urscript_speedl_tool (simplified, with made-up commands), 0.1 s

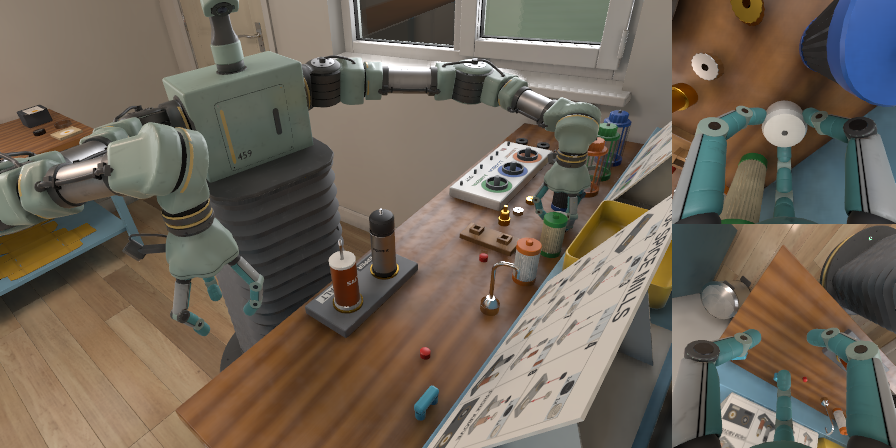R -217 444 464, 0 100 0, 53 0 85, 60, tips 0 -38 146, 33 19 146, -33 19 146. L 467 652 893, 1 100 0, 88 0 48, 46, tips 0 32 146, 27 -15 146, -26 -15 146. Base. Camera 680, -6 56 82, 99 11 0

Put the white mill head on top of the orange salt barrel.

right: speedl(in_tool([0.000, 0.000, 0.000, 0.00, 0.00, 0.00]), a=5)
right: rq_move(146)
right: set_thumb([0.000, 0.000, 0.000])
right: set_index([0.000, 0.000, 0.000])
right: set_middle([0.000, 0.000, 0.000])
left: speedl(in_tool([0.004, -0.006, -0.118, 0.00, 0.00, 0.00]), a=5)
left: rq_move(200)
left: set_thumb([0.000, 0.000, 0.000])
left: set_index([0.000, 0.000, 0.000])
left: set_middle([0.000, 0.000, 0.000])
set_base([0.000, 0.000, 0.00])
